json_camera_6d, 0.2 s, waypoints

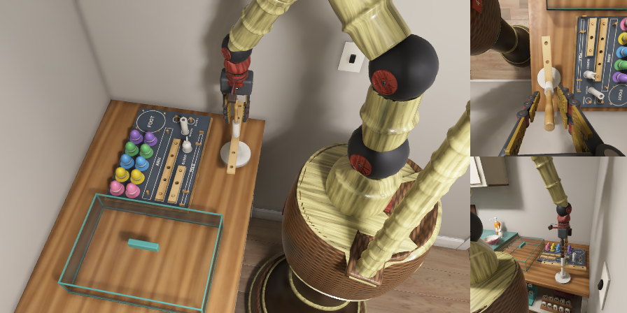R 4 -132 1314, 0 57 82, -99 -11 7, 40. Base. Camera 1236, 1 -56 -83
{"arm": {"position": [0.004, -0.132, 1.314], "rotation": [-0.130, 0.816, -0.564, -0.992, -0.109, 0.071], "gripper": 0.040}, "base": [0.000, 0.000, 0.000]}

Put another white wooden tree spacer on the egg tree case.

{"arm": {"position": [0.005, -0.119, 1.333], "rotation": [-0.122, 0.821, -0.557, -0.992, -0.106, 0.060], "gripper": 0.000}, "base": [0.000, 0.000, 0.000]}
